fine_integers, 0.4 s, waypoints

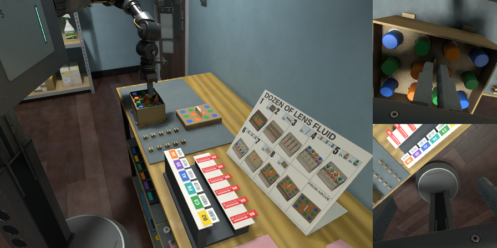R 521 -82 562, 0 0 -100, 0 -100 0, 110. L 334 455 133, 0 0 -100, 44 -90 0, 8. Base. Camera 599 -632 730, -7 81 -58, 100 9 1
52064,-8199,56241,31405,2,-7,11000,33370,45462,13342,30589,7056,-11,770,0,0,0

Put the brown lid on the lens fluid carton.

52035,-8287,56289,31410,-3,2,11000,38786,45072,14407,31363,1322,-20,3570,-2,3,4
